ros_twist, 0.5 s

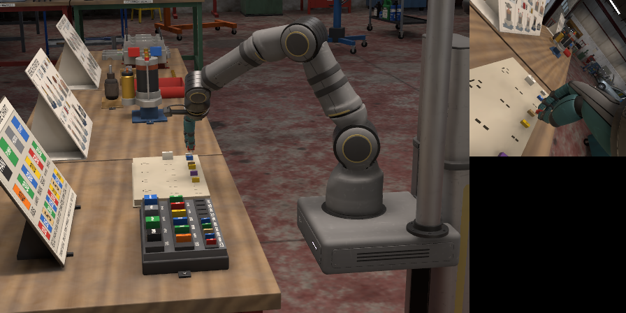R 416 -326 67, 0 -8 -100, 1 -100 8, 0, tips 12 33 104, 20 45 105, 6 46 105. Base. Camera 535 1672 628, -11 -95 -29, -99 12 -1

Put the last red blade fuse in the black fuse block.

twist: {linear: {x: 0.000, y: 0.243, z: 0.001}, angular: {x: 0.00, y: 0.01, z: -0.02}}
gripper: {position: 0.000}
thumb: {thumb_x: 0.000, thumb_y: 0.000, thumb_z: 0.000}
index: {index_x: 0.000, index_y: 0.000, index_z: 0.000}
middle: {middle_x: 0.000, middle_y: 0.000, middle_z: 0.000}
cmd_vel: {linear: {x: 0.000, y: 0.000}, angular: {z: 0.000}}
